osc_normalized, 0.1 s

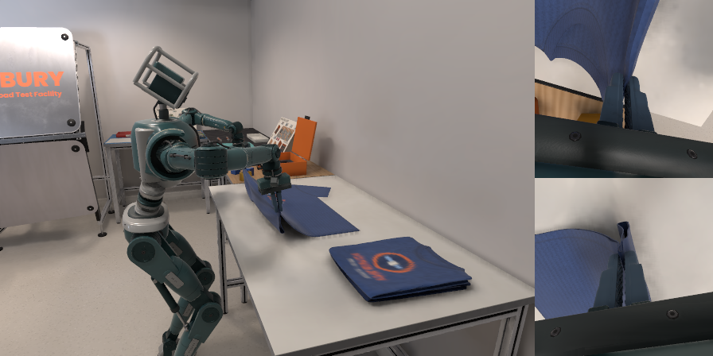R 397 -320 128, 15 1 -99, -99 1 -15, 5. L 405 304 129, 17 0 -99, -99 1 -17, 5. Base. Camera 42 -1416 581, 27 92 -28, 96 -28 -1

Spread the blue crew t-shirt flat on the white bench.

[-0.039, 0.000, -0.039, 0.000, -0.012, 0.000, 0.88, -0.040, -0.002, -0.038, 0.000, 0.000, 0.000, 0.88, 0.000, 0.000, 0.000]
